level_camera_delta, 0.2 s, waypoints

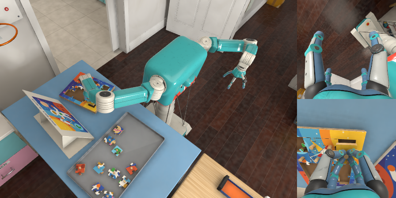R -334 1205 827, -1 100 1, -92 -1 -38, 7, tips 0 -11 122, 9 0 123, 0 10 123, -11 0 123. L 632 1066 917, 0 100 0, -65 0 -76, 126, tips 0 73 123, 73 0 123, 0 -73 123, -73 0 123. Base. Camera 1277, 4 82 58, 100 -5 0

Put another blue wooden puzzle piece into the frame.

R500502500500499500493t500506497i488500493m500489494r512500494 L500500500
